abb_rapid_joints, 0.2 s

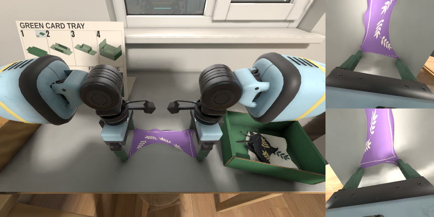R joints 132 34 -93 118 94 -87 -8, 444 -108 793, 0 1 -100, 100 3 0, 97. L joints 130 35 -91 119 93 -88 -8, 443 112 793, 0 -3 -100, -100 3 0, 97. Torso joints 247. Base. Head 0 46. Camera 239 0 1148, 70 0 -71, 0 -100 0
T_ROB_R: MoveAbsJ [132.0,33.9,-93.0,117.8,94.0,-87.2,-8.3], vmax, fine, tool0;
T_ROB_R: g_MoveTo 97.1;
T_ROB_L: MoveAbsJ [129.8,35.3,-90.6,118.5,93.1,-88.2,-8.2], vmax, fine, tool0;
T_ROB_L: g_MoveTo 96.6;
Set_torso [246.7];
Set_base [0.0,0.0,0.0];
Set_head [-0.1,45.8];

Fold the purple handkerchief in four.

T_ROB_R: MoveAbsJ [131.0,34.3,-94.2,117.6,92.8,-87.0,-8.6], vmax, fine, tool0;
T_ROB_R: g_MoveTo 99.0;
T_ROB_L: MoveAbsJ [128.8,35.3,-91.9,117.8,92.2,-88.5,-9.0], vmax, fine, tool0;
T_ROB_L: g_MoveTo 99.3;
Set_torso [245.8];
Set_base [0.0,-0.1,0.0];
